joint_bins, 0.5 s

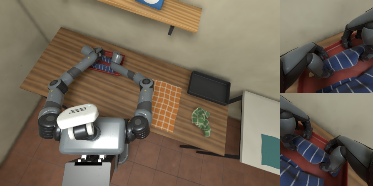R joints 68 28 -85 65 45 -45 85, 728 -17 28, 0 22 -98, 99 -13 -3, 50, tips 16 14 124, 27 80 124, 6 80 124, -13 40 66. L joints 56 27 -55 57 53 -46 34, 749 90 29, -7 -21 -97, -99 16 4, 48, tips 17 -15 124, 26 -79 124, 6 -80 124, -13 -40 66. Torso joints 705. Base. Camera 16 -136 1146, 33 -10 -94, 1 -99 11

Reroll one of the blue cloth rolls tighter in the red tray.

131 134 131 140 129 120 129 153 128 126 128 128 130 128 128 130 128 128 128 128 130 142 127 150 130 118 138 147 128 130 128 128 126 128 128 127 128 128 128 128 128 128 128 128
